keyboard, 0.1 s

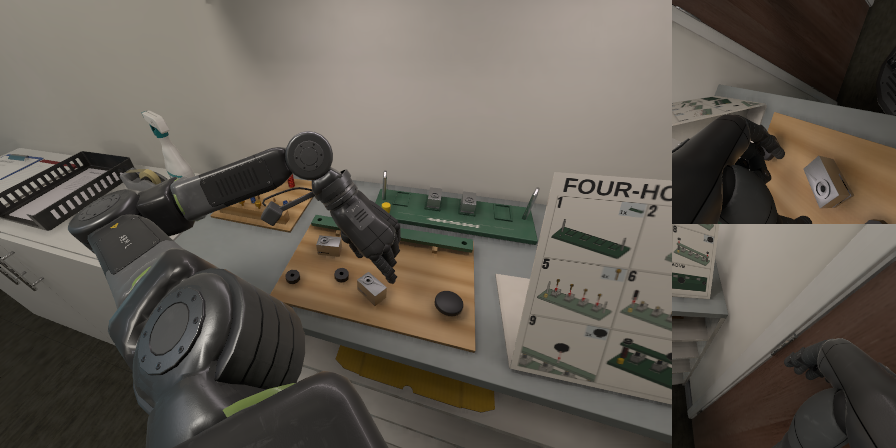R 450 182 -258, 0 100 0, 88 0 47, 96, tips 15 -12 123, 21 106 124, 4 106 125, -13 107 122, -28 104 102. L 40 407 349, 21 96 17, -62 0 78, 43, tips 15 -7 124, 15 -86 125, 6 -44 74, -10 -40 66, -21 -39 60. Base. Head 62 39. Camera 494, -5 66 75, 100 7 0

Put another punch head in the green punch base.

L> a1 f4 s2
